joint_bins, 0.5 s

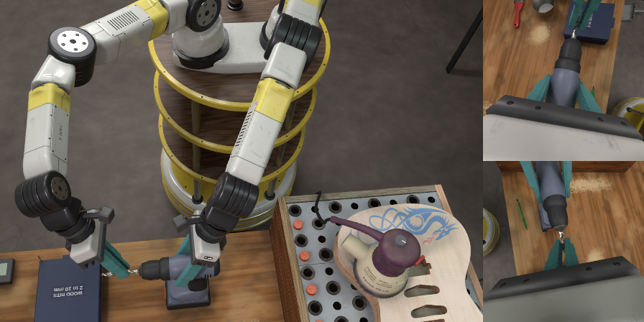R joints 52 70 74 56 133 -72 -98, 766 -359 209, 28 43 -86, 95 0 31, 9. L joints -23 63 2 54 12 47 103, 771 -232 191, 19 -43 -88, -98 0 -21, 54. Camera 1171 -222 1255, -53 13 -84, 13 99 7

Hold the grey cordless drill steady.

128 128 128 128 128 128 128 82 128 128 128 128 128 128 128 185
